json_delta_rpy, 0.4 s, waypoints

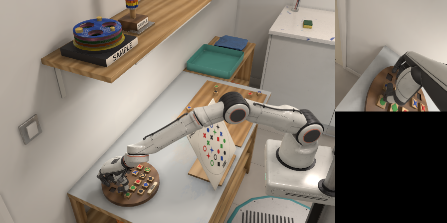R 839 257 790, -1 2 -100, 96 -27 -1, 24, tips 23 36 152, 23 100 156, 9 62 105, -14 57 94, -30 56 84. Base. Camera 368 1174 1971, 18 -78 -60, -98 -22 -2

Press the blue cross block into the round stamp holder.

{"arm": {"position": {"x": -10.6, "y": -32.0, "z": 37.4}, "rotation": {"roll": -0.6, "pitch": -0.9, "yaw": -0.9}, "grip": 0.23, "thumb": {"thumb_x": 1.2, "thumb_y": -6.1, "thumb_z": 6.9}, "index": {"index_x": -0.2, "index_y": 0.0, "index_z": -0.1}, "middle": {"middle_x": 0.0, "middle_y": 0.1, "middle_z": -0.2}, "ring": {"ring_x": -0.1, "ring_y": 0.1, "ring_z": -0.3}, "little": {"little_x": 0.4, "little_y": 0.0, "little_z": -0.2}}, "base": {"forward": -0.1, "left": 0.5, "turn_left": 0.0}}
